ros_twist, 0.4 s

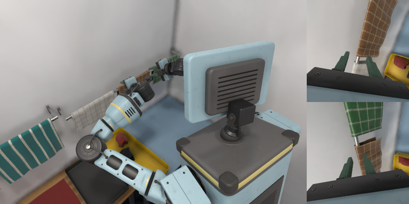R 653 -24 455, 80 31 -51, -49 -16 -86, 30. L 596 174 461, 87 7 -49, -48 -13 -87, 50. Base. Camera -122 456 1099, 60 -39 -70, -52 -85 2

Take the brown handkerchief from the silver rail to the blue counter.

right_twist: {linear: {x: 0.010, y: 0.004, z: -0.001}, angular: {x: -0.04, y: 0.11, z: 0.00}}
right_gripper: {position: 0.030}
left_twist: {linear: {x: 0.009, y: -0.001, z: -0.003}, angular: {x: -0.04, y: 0.14, z: 0.00}}
left_gripper: {position: 0.047}
cmd_vel: {linear: {x: 0.000, y: 0.000}, angular: {z: 0.000}}
